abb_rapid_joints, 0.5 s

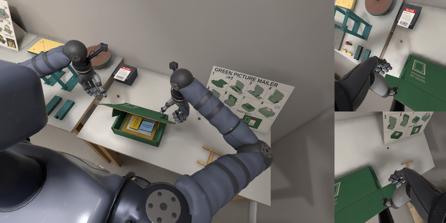R joints 66 43 -64 116 76 -107 127, 438 -137 275, -29 50 -82, 42 -70 -57, 55, tips 15 12 125, 21 82 126, 4 82 126, -12 82 122, -28 84 109. L joints 57 48 -53 117 74 -111 120, 436 182 275, -28 -50 -82, -40 -71 58, 55, tips 15 -12 125, 21 -82 126, 4 -82 125, -13 -82 122, -27 -85 110. Torso joints 810. Base. Camera 81 -221 885, 51 13 -85, 32 -95 4
T_ROB_R: MoveAbsJ [66.1,43.1,-63.8,116.4,76.4,-106.7,126.6], vmax, fine, tool0;
T_ROB_R: g_MoveTo 54.9;
T_ROB_R: Set_thumb [14.9,12.1,124.7];
T_ROB_R: Set_index [20.7,81.9,125.5];
T_ROB_R: Set_middle [4.3,82.1,125.7];
T_ROB_R: Set_ring [-12.1,82.4,122.0];
T_ROB_R: Set_little [-27.6,84.2,108.9];
T_ROB_L: MoveAbsJ [57.5,47.5,-52.8,117.5,74.0,-110.8,120.2], vmax, fine, tool0;
T_ROB_L: g_MoveTo 55.4;
T_ROB_L: Set_thumb [14.6,-11.7,124.5];
T_ROB_L: Set_index [21.2,-82.0,125.7];
T_ROB_L: Set_middle [4.2,-82.3,125.3];
T_ROB_L: Set_ring [-12.7,-82.3,121.9];
T_ROB_L: Set_little [-27.5,-84.7,109.7];
Set_torso [809.6];
Set_base [0.0,0.0,0.0];

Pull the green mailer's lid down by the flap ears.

T_ROB_R: MoveAbsJ [66.6,46.2,-68.4,120.8,76.4,-102.7,129.1], vmax, fine, tool0;
T_ROB_R: g_MoveTo 54.7;
T_ROB_R: Set_thumb [14.9,11.7,124.9];
T_ROB_R: Set_index [20.7,82.1,125.6];
T_ROB_R: Set_ring [-12.1,82.6,122.0];
T_ROB_R: Set_little [-27.5,84.4,108.9];
T_ROB_L: MoveAbsJ [58.4,51.2,-58.5,122.5,74.9,-106.1,124.7], vmax, fine, tool0;
T_ROB_L: g_MoveTo 55.7;
T_ROB_L: Set_thumb [14.7,-11.5,124.5];
T_ROB_L: Set_index [21.2,-82.2,125.7];
T_ROB_L: Set_ring [-12.7,-82.2,121.8];
Set_torso [808.5];
